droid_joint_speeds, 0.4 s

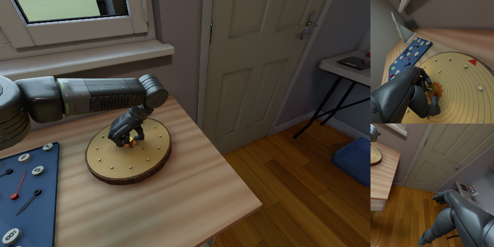R joints 169 81 -88 114 -72 116 -142, 300 -380 362, 1 0 -100, 100 0 1, 96, tips 15 -12 123, 21 106 124, 4 106 125, -13 107 122, -28 104 102. L joints 116 21 -116 75 92 -106 152, 573 221 36, 0 0 -100, 24 -97 0, 19, tips 16 -23 107, 17 -71 108, 7 -43 74, -10 -40 66, -22 -39 60. Torso joints 158. Base. Head 3 29. Camera 187 3 463, 75 5 -66, 5 -100 -1

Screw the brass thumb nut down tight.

[0.00, 0.00, 0.00, 0.00, 0.00, 0.00, 0.00, 0.00, 0.000, 0.000, 0.000, 0.000, 0.000, 0.000, 0.000, 0.000, 0.000, 0.000, 0.000, 0.000, 0.000, 0.000, 0.000, 0.05, -0.14, -0.21, -0.28, 0.39, 0.00, 0.26, 0.89, 0.001, -0.010, 0.000, 0.001, 0.021, 0.000, 0.000, 0.000, 0.000, 0.000, 0.000, 0.000, 0.000, 0.000, 0.000, 0.000, 0.000, 0.000, 0.000, 0.00, 0.00]
